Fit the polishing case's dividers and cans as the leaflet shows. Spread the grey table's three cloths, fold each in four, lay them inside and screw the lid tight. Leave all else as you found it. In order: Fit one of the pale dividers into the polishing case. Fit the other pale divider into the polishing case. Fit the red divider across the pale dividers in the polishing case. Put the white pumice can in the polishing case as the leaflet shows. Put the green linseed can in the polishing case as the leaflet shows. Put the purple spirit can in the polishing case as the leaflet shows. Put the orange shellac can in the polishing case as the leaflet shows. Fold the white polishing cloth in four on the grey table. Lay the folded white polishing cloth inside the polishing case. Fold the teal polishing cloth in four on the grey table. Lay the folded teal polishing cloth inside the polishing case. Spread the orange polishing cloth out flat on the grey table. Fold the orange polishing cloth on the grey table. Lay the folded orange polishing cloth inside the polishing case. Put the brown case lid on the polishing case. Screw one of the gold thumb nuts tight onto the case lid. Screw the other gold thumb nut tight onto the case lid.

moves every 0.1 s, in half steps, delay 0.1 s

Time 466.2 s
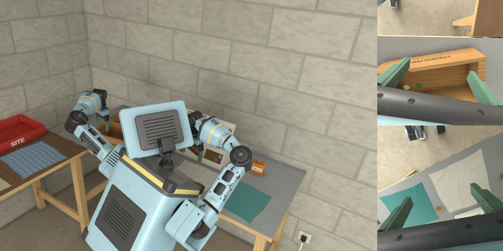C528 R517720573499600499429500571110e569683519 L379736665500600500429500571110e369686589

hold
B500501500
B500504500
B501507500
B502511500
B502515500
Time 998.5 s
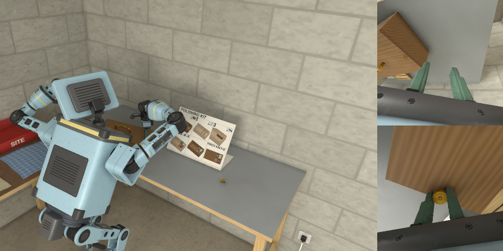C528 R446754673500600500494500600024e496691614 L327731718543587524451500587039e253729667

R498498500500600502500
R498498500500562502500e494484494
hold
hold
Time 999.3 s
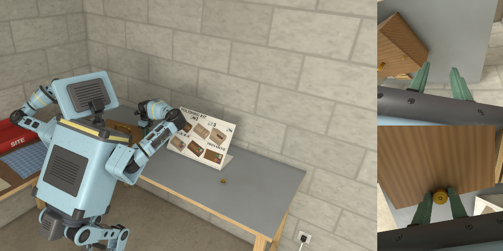C528 R445753673499600501541500591035e495688613 L327731718543587524451500587039e253728667

hold
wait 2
R500500500500476500500
R500500500500432498500
R502502500500404498500e510522506
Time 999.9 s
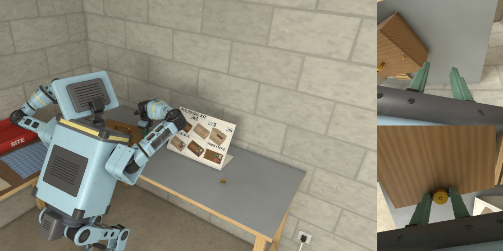C528 R445753673499600501518500598035e496690614 L327731718543587524451500587039e253728667

R502502500500396500500
R500500500500394500500
R500500500500394498500e508520506
R500500500500392498500
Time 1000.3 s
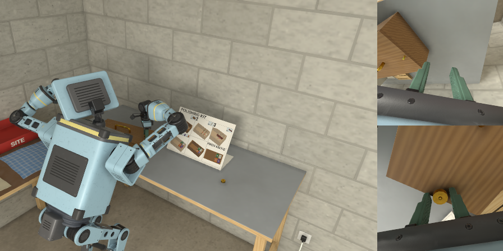C528 R446753673499600500443499582035e498695615 L327731718543587524451500587039e253728667

R498500500500392500500
R500500500500394500500e506522506
R502500500500394498500
R500500500500394498500
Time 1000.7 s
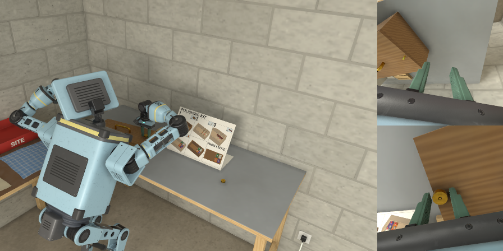C528 R446753673499600500403499524035e500701616 L327731718543587524451500587039e253729667

R500500500500394500500e504518506 L500500500
R500500500500394500500
R500500500502394498500
R500502500500392498500e502518506
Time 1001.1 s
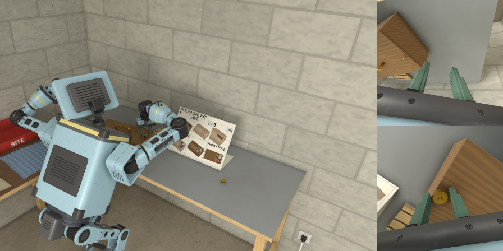C528 R445753673499600500416499446035e501705618 L327731718543587524451500587039e253728667

R500500500500394500500
R500500500500394500500e502514504
R500500500500394498500
R500500500500392498500
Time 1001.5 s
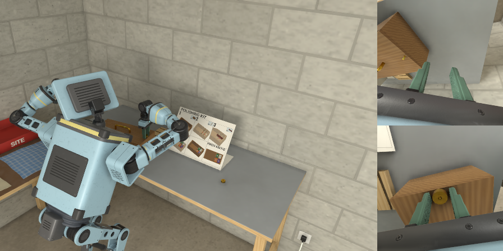C528 R446753673499600500481500402035e501709619 L327731718543587524451500587039e253728667

R500502500500394500500e500516506
R500500500500394500500
R500500500502394500500
R500500500502392498500e500512504
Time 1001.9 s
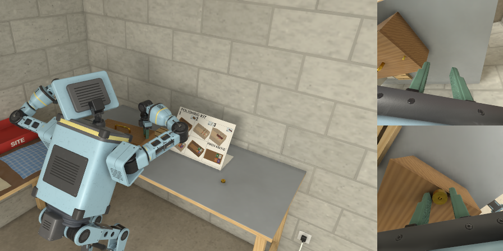C528 R446753673499600500558501418035e502713620 L327731718543587524451500587039e253728667

R500500500500392498500
R500500500500394498500
R500502500500394500500e500514504
R500500500500394500500
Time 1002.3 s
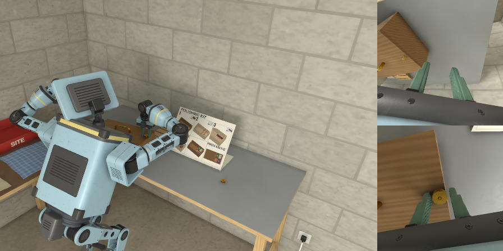C528 R445753673499600500599501486035e501716621 L327731718543587524451500587039e253728667

R500500500500394500500
R500500500500418500500
R500500500500460500500e500498502
hold
